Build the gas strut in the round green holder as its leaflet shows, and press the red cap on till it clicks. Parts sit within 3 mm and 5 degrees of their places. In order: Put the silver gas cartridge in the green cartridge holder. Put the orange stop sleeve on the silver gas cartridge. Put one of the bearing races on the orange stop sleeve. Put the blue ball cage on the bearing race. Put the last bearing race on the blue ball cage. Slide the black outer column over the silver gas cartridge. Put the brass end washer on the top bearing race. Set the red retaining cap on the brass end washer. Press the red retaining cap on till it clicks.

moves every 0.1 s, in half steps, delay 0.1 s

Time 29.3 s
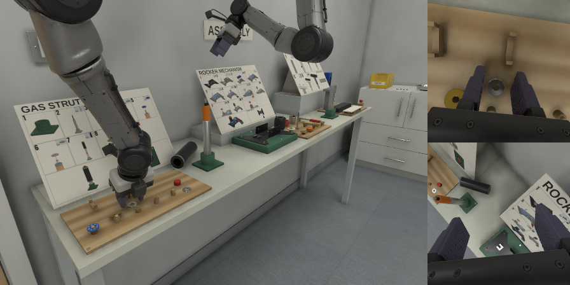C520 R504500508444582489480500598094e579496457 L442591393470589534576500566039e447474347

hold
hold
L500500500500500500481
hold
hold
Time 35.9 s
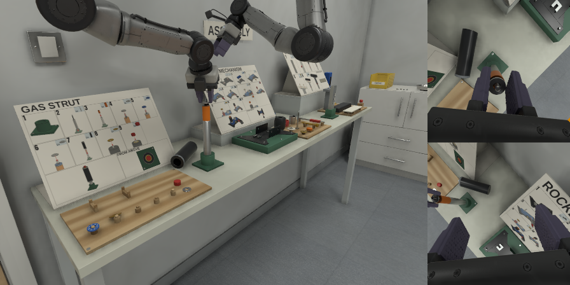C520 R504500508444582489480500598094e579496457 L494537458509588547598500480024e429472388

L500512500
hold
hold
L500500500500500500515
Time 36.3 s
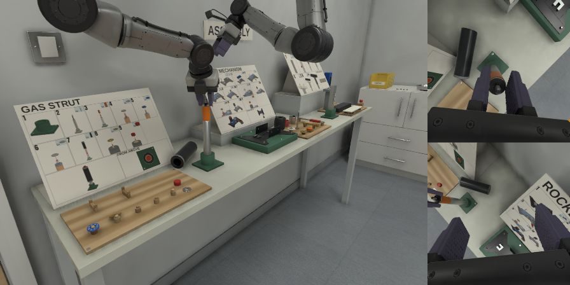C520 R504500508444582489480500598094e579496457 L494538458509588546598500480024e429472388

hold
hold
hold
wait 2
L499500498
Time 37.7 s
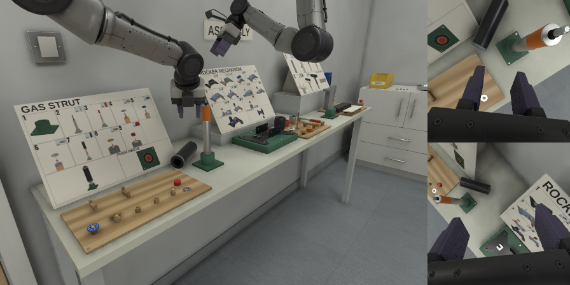C520 R504500508444582489480500598094e579496457 L479545433493587548599501512039e431467359

L448526430503462501500
L450526436501462502500
L450526436501462502500
L453526437501462502500
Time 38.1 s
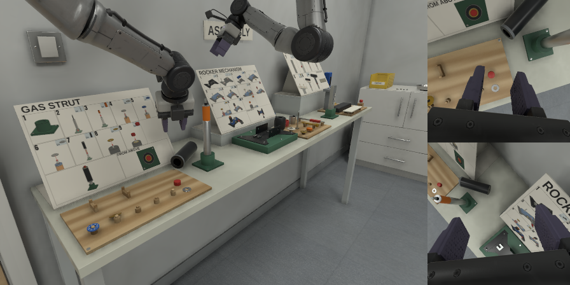C520 R504500508444582489480500598094e579496457 L467551418478587545591502542039e435463347

L453526437503462501500
L454526439503462501500
L454526439501462502500
L454526439501462502500
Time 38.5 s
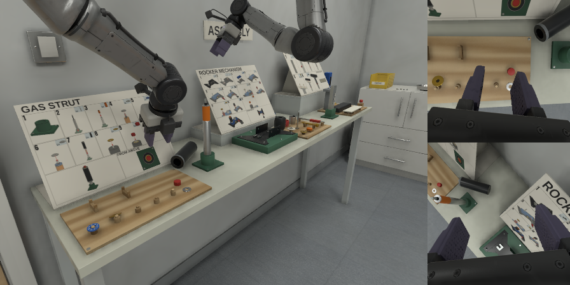C520 R504500508444582489480500598094e579496457 L457556405466586538576502564039e438461339

L454526439501462502500e508492482
L455526436501464502500e507494484
L452528435501464502500e507494486
L451530433503462501500
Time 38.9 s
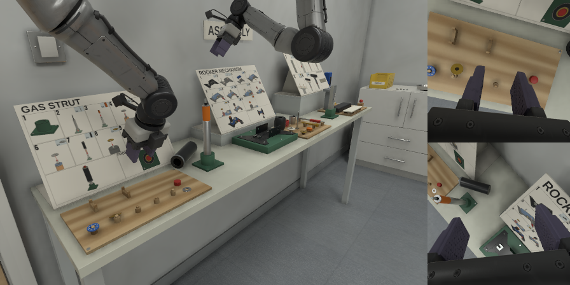C520 R504500508444582489480500598094e579496457 L448562392456585529557501582039e440459336

L451532432503462501500
L450536430501462502500
L446540425501462502500
L443544424501462502500
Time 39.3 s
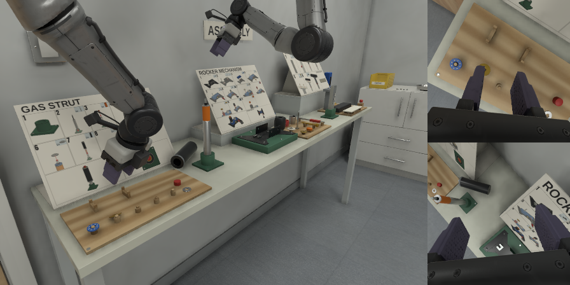C520 R504500508444582489480500598094e579496457 L437570377449584517532500595039e443459333

L444548421501466502500
L449550428501472502500
L464548450500482500500
L481540475500490500500
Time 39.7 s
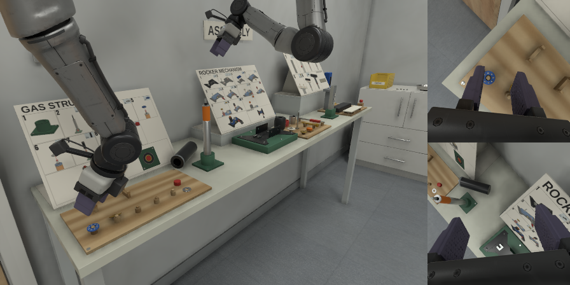C520 R504500508444582489480500598094e579496457 L428579365446584509516500599039e446463334

L495524493
hold
L499500498
hold
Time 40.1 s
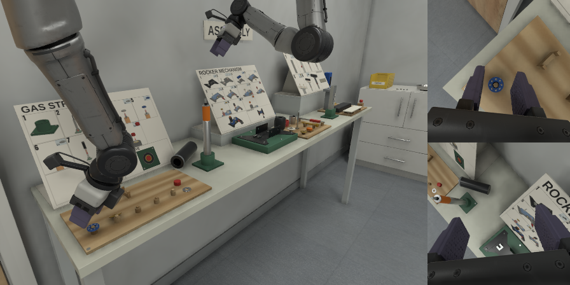C520 R504500508444582489480500598094e579496457 L427582364446584508515500599039e447465336

hold
hold
L500512500
L501524502
L503528503
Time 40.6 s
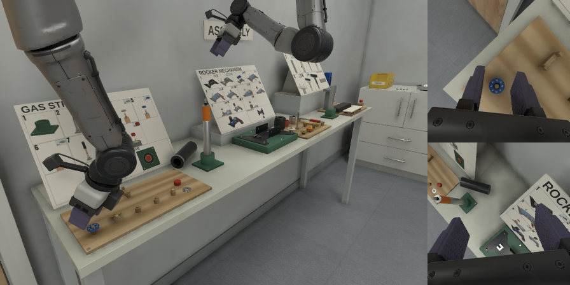C520 R504500508444582489480500598094e579496457 L427585364446584508515500599039e448467337

L503524501
hold
L500504500
hold
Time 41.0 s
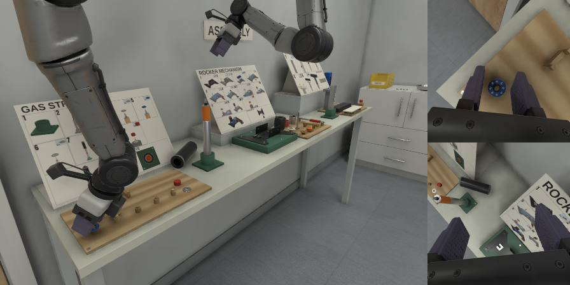C520 R504500508444582489480500598094e579496457 L428587364446584508515500599039e449470339

L500500500500500500478
hold
hold
hold
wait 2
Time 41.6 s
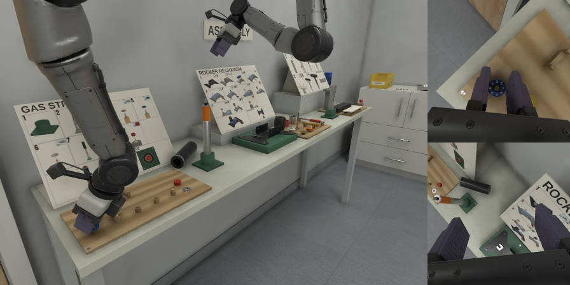C520 R504500508444582489480500598094e579496457 L428587364446584508515500599025e449470339

L500492500
L501476502e483480490
L510458513500506500500
L526444537500516500500
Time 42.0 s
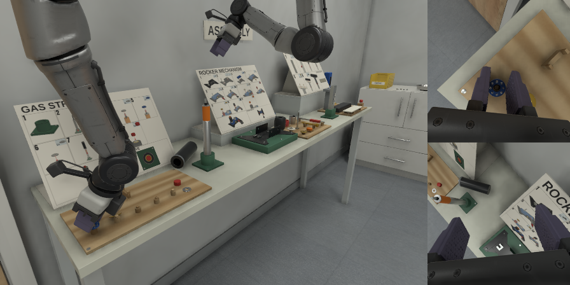C520 R504501508444582489480500598094e579496457 L428584365446584508515500599025e447466337

L543440558500524500500
L553440571500530500500
L556444574500536500500
L556446574502538499500
